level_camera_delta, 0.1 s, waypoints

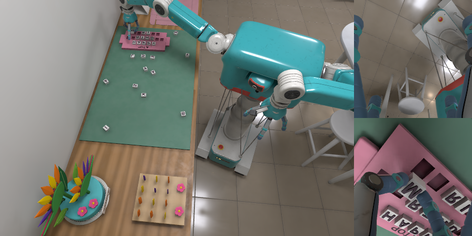R -268 927 1197, 1 100 -1, 99 -1 -11, 18, tips 0 -16 123, 90 0 113, 0 15 123, -92 0 112. L 343 712 410, 0 100 0, -91 0 41, 126, tips 0 73 123, 73 0 123, 0 -73 123, -73 0 123. Base. Camera 983, 2 86 51, 100 -2 0

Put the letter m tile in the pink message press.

R505505515500496500485t500502499i500500500m500496498r500500500 L500500499 B500500499
